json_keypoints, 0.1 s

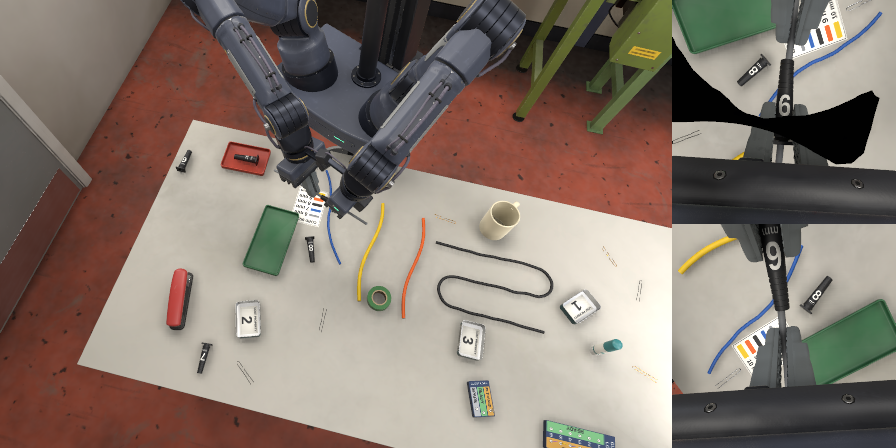R 411 153 208, 1 31 -95, 100 -4 0, 5. L 413 228 228, 0 -28 -96, -100 0 0, 14. Base. Camera 811 476 1117, -36 -22 -90, -61 79 5
{"right": {"points": [409.9, 115.8, 322.4, 398.8, 153.8, 208.4, 423.5, 152.7, 208.3]}, "left": {"points": [412.3, 261.6, 343.4, 395.7, 228.4, 228.0, 429.9, 228.4, 228.2]}, "base": [0.0, 0.0, 0.000]}

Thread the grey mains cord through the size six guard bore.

{"right": {"points": [410.1, 115.3, 322.5, 389.7, 153.7, 208.5, 434.3, 151.8, 208.6]}, "left": {"points": [412.3, 261.5, 343.5, 402.6, 228.2, 228.1, 423.0, 228.2, 228.2]}, "base": [0.2, 0.0, 0.000]}
